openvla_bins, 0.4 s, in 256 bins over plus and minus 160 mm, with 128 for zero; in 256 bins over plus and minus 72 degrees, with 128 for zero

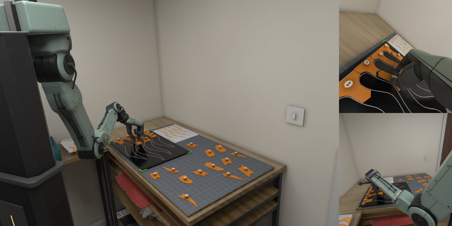R -211 160 1511, 9 95 31, 79 -26 56, 1, tips 20 42 149, 21 71 150, 8 53 81, -13 50 72. Base. Camera 628, -7 -95 -29

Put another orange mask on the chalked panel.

127 126 130 128 123 126 0 128 126 129 128 130 129 128 128 128 128 128 128 128 128 128
